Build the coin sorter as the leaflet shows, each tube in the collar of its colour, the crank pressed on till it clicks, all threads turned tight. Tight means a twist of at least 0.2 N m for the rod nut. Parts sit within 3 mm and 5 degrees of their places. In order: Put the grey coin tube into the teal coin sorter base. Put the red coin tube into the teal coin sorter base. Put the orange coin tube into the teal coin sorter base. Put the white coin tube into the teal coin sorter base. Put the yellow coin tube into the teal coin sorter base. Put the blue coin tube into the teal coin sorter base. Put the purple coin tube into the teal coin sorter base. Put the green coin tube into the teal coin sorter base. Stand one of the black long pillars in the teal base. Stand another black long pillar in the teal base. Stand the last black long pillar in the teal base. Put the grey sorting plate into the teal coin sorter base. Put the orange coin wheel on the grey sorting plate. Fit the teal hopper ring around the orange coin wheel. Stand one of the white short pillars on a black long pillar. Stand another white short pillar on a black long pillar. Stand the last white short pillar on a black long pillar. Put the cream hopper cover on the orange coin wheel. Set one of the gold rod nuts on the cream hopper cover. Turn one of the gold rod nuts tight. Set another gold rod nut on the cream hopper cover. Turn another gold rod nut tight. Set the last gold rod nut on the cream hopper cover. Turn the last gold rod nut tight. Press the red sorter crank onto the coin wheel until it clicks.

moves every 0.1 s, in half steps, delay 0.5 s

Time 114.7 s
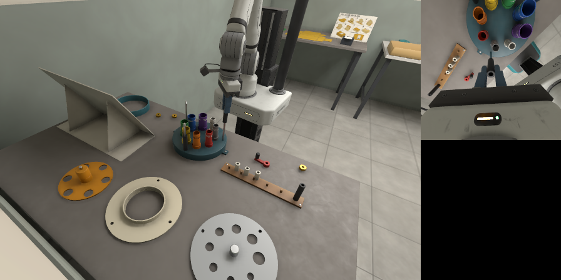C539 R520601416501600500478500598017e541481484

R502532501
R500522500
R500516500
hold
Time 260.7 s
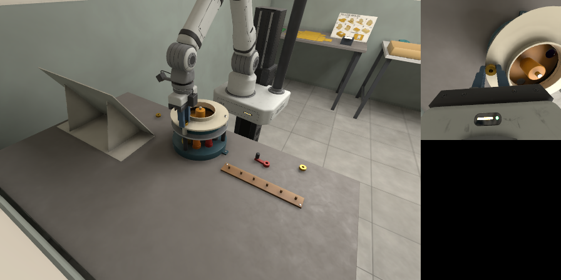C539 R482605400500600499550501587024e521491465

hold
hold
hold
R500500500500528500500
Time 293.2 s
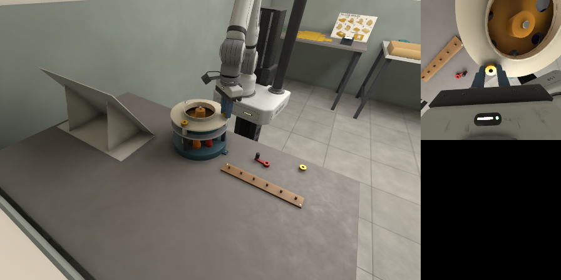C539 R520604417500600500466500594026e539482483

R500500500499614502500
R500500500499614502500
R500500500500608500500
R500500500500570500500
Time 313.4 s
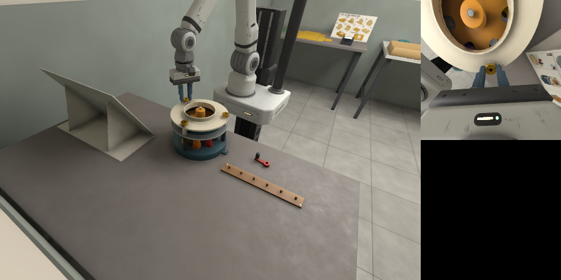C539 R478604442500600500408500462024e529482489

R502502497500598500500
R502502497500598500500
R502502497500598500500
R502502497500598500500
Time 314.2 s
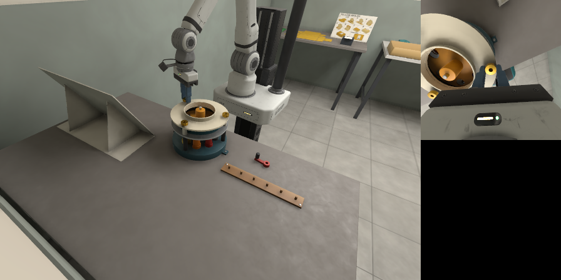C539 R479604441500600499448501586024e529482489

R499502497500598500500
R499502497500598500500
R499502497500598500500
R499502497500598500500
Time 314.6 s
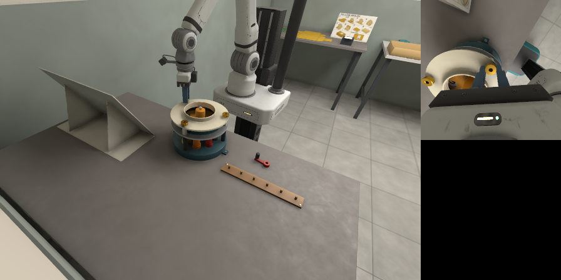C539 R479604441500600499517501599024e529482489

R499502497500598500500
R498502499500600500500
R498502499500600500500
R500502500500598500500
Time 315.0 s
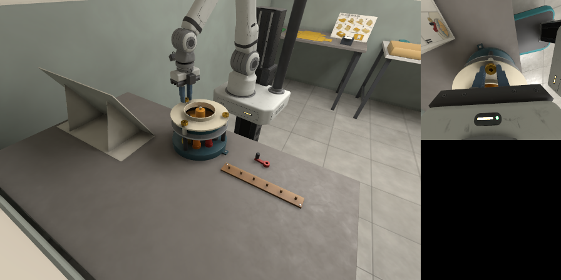C539 R479604441500600499571501571024e529482489

R500502500500582500500
R500502500500548500500
hold
R501502498
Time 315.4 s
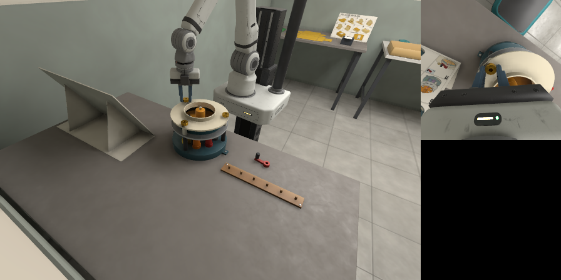C539 R479604441500600499600500498024e529482489

hold
R501502498500482500510
R501502498500440500500
R502502501500402500500
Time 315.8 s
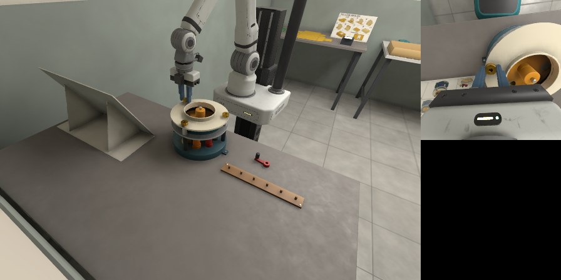C539 R478604441500600499584500446024e528482489

R502500501500384500500
R502498501500384500500
R500498500500384500500
R500500500500384500500
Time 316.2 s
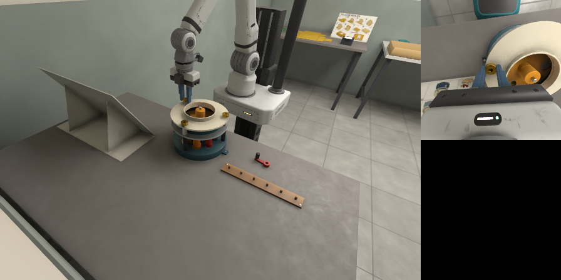C539 R478604441500600500584500445024e528482489

R499500502501384498500
R501500503501386498500
R500500500500386500500
R500500500500386500500
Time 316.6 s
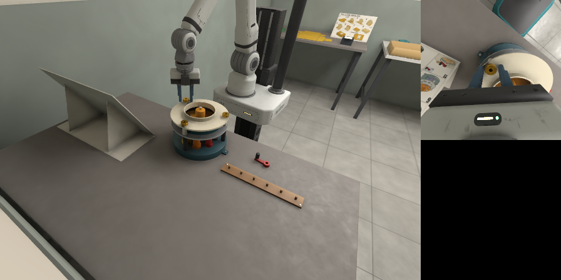C539 R479604441500600499598501521034e529482489

R500500500500384500500
R500500500500384500500
R500500500500384500500
R500498500500386500500
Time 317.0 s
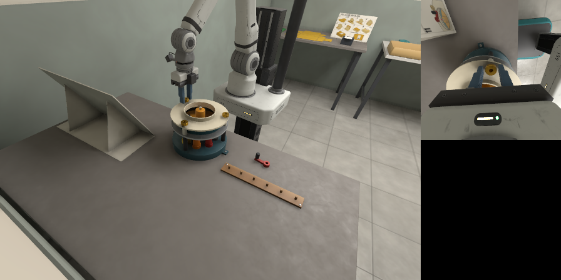C539 R479604441500600500550500587034e529482489

R500498500500386500500
R500500500500384500500
R500500500501384498500
R500500500501386498500
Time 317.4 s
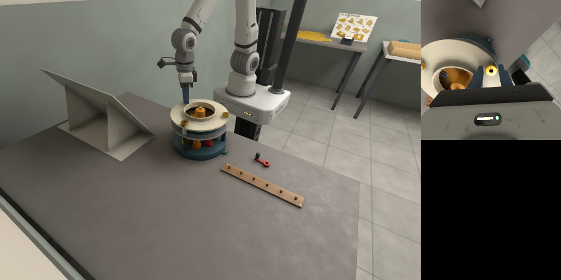C539 R479604441500600499469500595034e529482489

R500500500500386500500
R502500501499384502500
R500500500500384500500
R500500500500384500500
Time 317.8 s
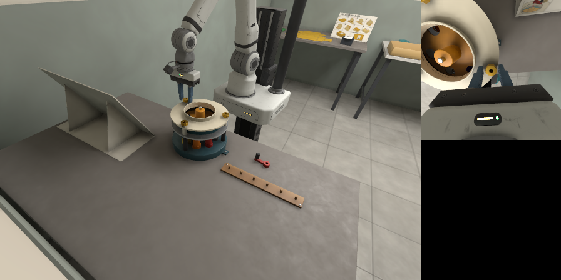C539 R479604441500600499414500550034e529482489

R500500500500386500500
R500500500500386500500
R500500500500384500500
R500500500500384500500
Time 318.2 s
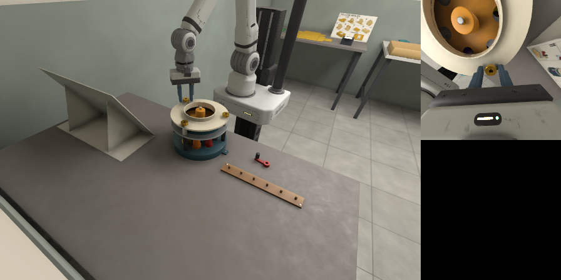C539 R479604441500600499408500460034e529482489

R500498500500386500500
R500498500500420500466
R500500500500504500500
R500500500500578500500
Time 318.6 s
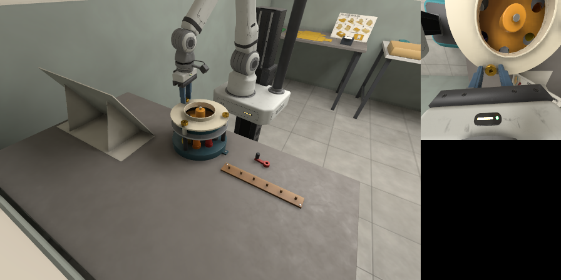C539 R479604441500600500468500405034e529482489

R500500500500612500500
R499500497500616500500
R501500498499616502500
R500500500499616502500
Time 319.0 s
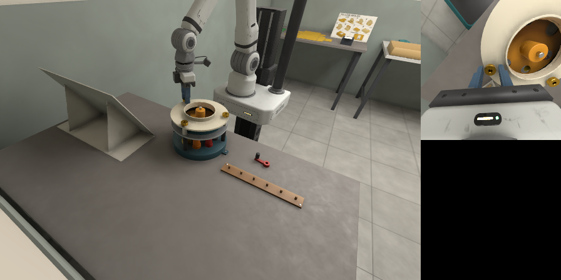C539 R479604441500600500541500409034e529482489

R500500500500616500500
R500500500500616500500
R500500500500616500500
R500500500500616500500
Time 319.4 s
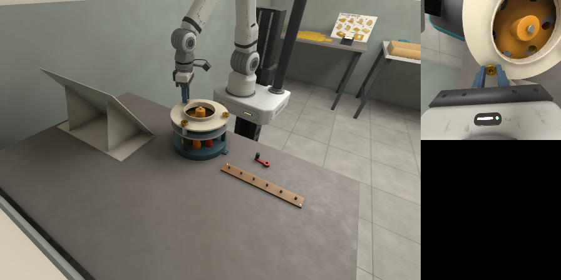C539 R479604441500600500476500403024e528482489

R500500500500616500500
R500500500500616500500
R500500500500616500500
R500500500500616500500
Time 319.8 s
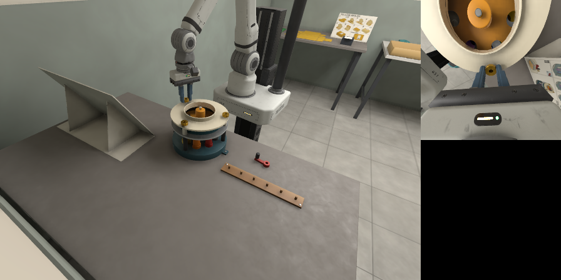C539 R479604441500600500412500453024e529482489

R501500498500616500500
R503500499500614500500
R503500499500614500500
R503500499500616500500
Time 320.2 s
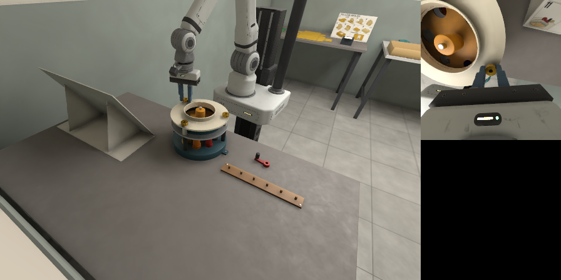C539 R479604441500600500406500534024e528482489

R503500499500616500500
R501500498500616500500
R501500498500616500500
R501500498500616500500
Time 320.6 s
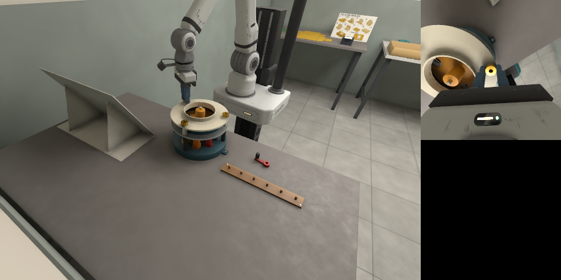C539 R479604441500600499453501588024e528482489

R501500498500614500500
R501500498500614500500
R501500498500616500500
R501500498500616500500
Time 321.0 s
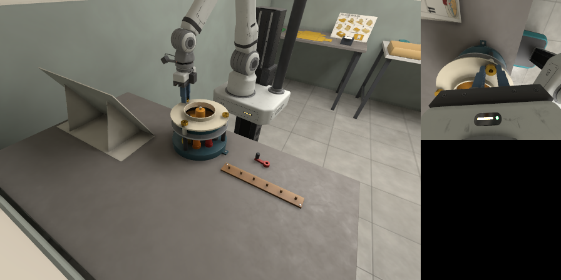C539 R479604441500600499544501590024e528482489

R501500498500616500500
R501500498500598500500
R501500498500554500500
R499500497500518500500
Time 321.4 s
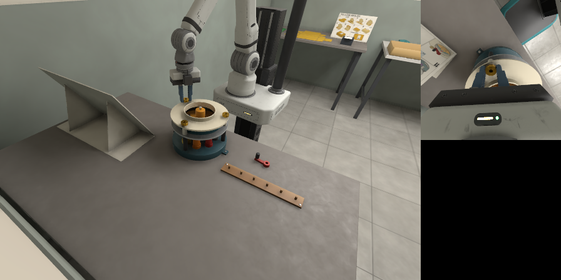C539 R479604441500600499596501528024e529482489

hold
hold
R500500500
hold
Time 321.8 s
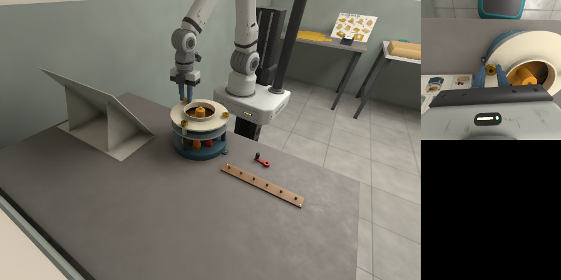C539 R479604441500600499587500451024e529482489

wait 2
R501500498500452500510
R501500498500406500500
R501500498500386500500
R500500500500384500500
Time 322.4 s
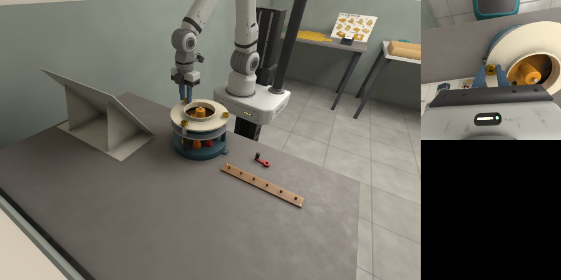C539 R479604441500600499583500444024e529482489

R499500502500384500500
R500500500500384500500
R500498500500386500500
R500498500501386498500
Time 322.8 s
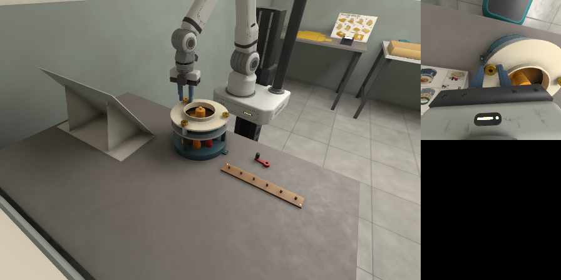C539 R479604441500600499599500483034e529482489

R500500500500384500500
R500500500500384500500
R500500500500384500500
R500500500500384500500
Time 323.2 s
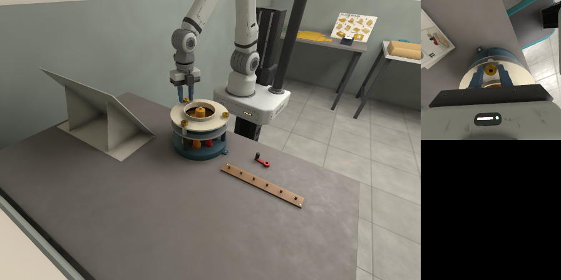C539 R479604441500600499578501562034e529482489

R500500500500386500500
R500500500500386500500
R500500500500384500500
R500500500500384500500
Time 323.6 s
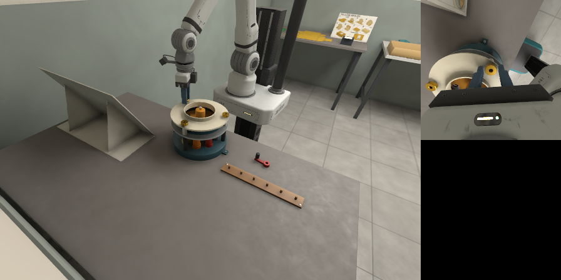C539 R479604441500600499517501599034e529482489

R500498500500384500500
R500498500500386500500
R500500500500386500500
R500500500500384500500
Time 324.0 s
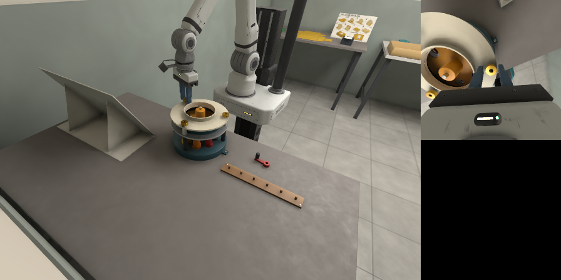C539 R479604441500600499430501572034e529482489

R500500500500384500500
R500500500500384500500
R500500500500384500500
R500500500500386500500
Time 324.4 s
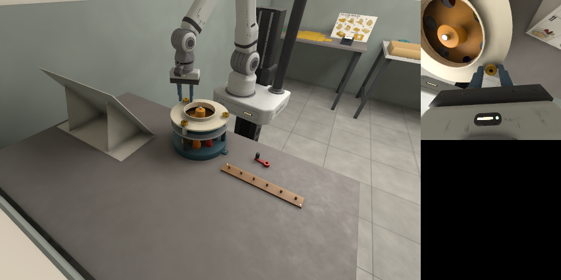C539 R479604441500600499400500497034e529482489

R499500502500386500500
R499500502500384500500
R500500500500384500500
R502500501498400499466
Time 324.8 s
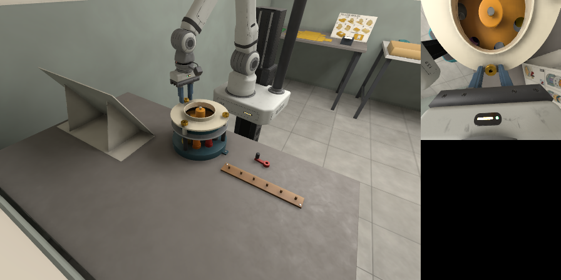C539 R479604441500600500436500423034e528482489

R502500501498478499500
R500498500499562502500
R498498499500606500500
R500500500500616500500
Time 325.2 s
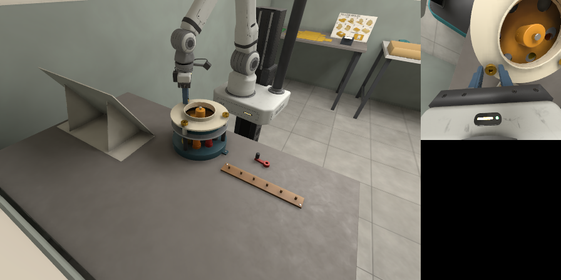C539 R479604441500600500514500401034e528482489

R500498500500616500500
R500498500502616501500
R500498500502616501500
R500498500500616500500
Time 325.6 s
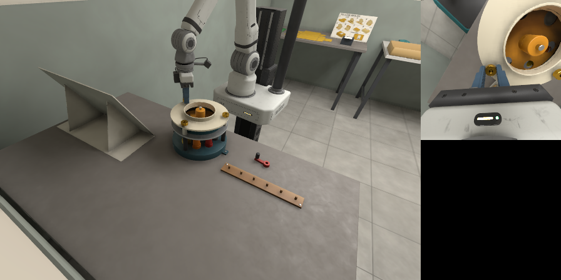C539 R479604441500600499513499401024e529482489

R500498500500614500500
R500498500500614500500
R500498500500616500500
R502498501500616500500
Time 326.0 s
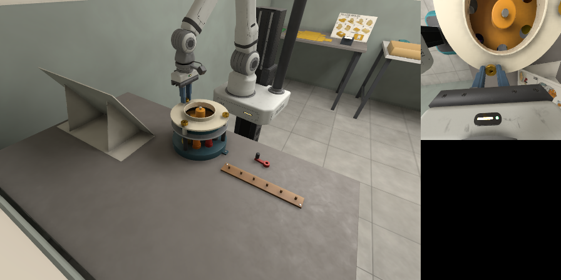C539 R479604441500600499435499424024e528482489

R502498501500616500500
R502498501500616500500
R502498501500616500500
R502498501500616500500
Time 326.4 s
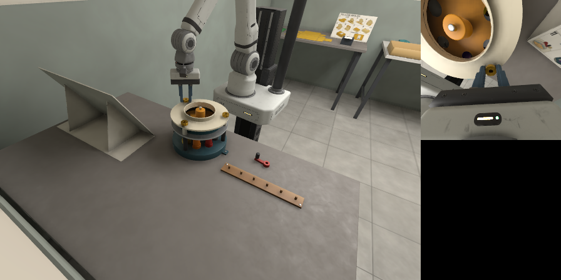C539 R479604441500600499400500497024e528482489

R502498501500614500500
R502498501500614500500
R503498499500616500500
R503498499500616500500
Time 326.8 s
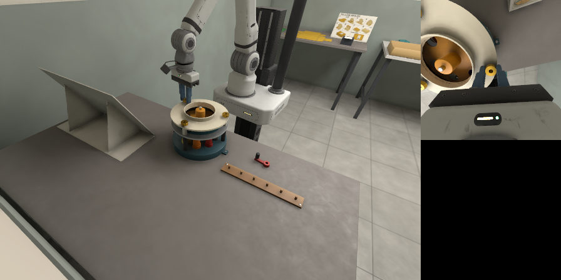C539 R478604441500600499431500573024e528482489

R503498499500616500500
R503498499500616500500
R503498499500616500500
R503498499500614500500
